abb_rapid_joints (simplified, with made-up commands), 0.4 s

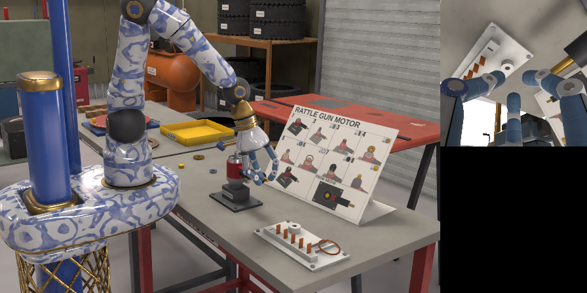R joints 100 13 62 133 -28 25 -30, 347 -265 156, 24 -20 -95, 95 23 19, 25, tips 0 -20 147, 18 10 147, -17 10 147. Torso joints 588. Base. Camera -423 -1263 637, 51 81 -30, 85 -53 0
MoveAbsJ [100.4,13.3,61.7,132.8,-27.6,25.0,-29.9], v10, fine, tool0;
g_MoveTo 24.5;
Set_thumb [0.0,-20.1,146.6];
Set_index [17.7,10.2,146.6];
Set_middle [-17.4,10.3,146.6];
Set_torso [587.8];
Set_base [0.0,0.0,0.0];

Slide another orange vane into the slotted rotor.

MoveAbsJ [88.3,32.0,46.5,114.6,-35.2,41.8,-25.2], v300, fine, tool0;
g_MoveTo 24.4;
Set_index [17.6,9.9,146.7];
Set_middle [-17.4,10.0,146.2];
Set_base [0.2,0.0,0.0];
